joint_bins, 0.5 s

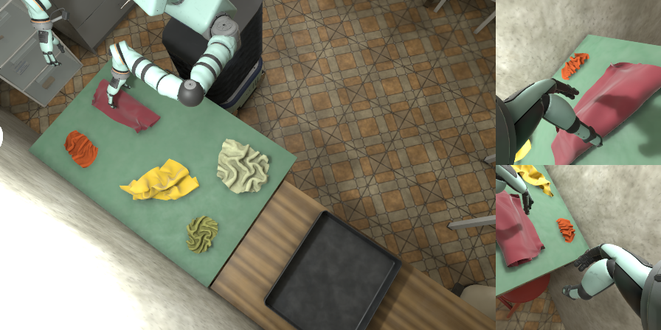R joints 104 87 -44 109 121 -95 55, 596 -238 164, 0 0 -100, 91 42 0, 40, tips 13 13 104, 18 66 105, 4 66 105. L joints 126 46 -76 111 103 -110 128, 574 -5 69, 1 0 -100, -100 0 -1, 81, tips 12 9 104, 18 -87 105, 3 -88 106. Torso joints 37. Base. Camera 756 750 1245, -20 -15 -97, -57 82 -1

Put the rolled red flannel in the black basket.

127 129 128 128 128 129 127 128 128 128 128 128 128 128 128 128 128 123 126 125 130 120 131 131 255 128 128 128 128 128 128 128 128 128 128 128 128 128
